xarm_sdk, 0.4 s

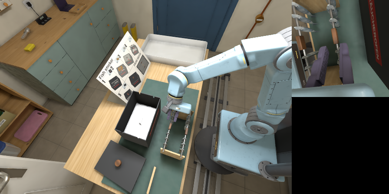R 487 152 191, 1 58 -81, 100 0 1, 21. Camera 465 389 785, 25 -45 -86, -94 -34 -9
arm.set_servo_cartesian([486.7, 151.8, 191.4, 179.5, -35.5, 90.1])
arm.set_gripper_position(245)

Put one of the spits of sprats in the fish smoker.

arm.set_servo_cartesian([484.3, 165.4, 164.2, 179.5, -35.5, 90.6])
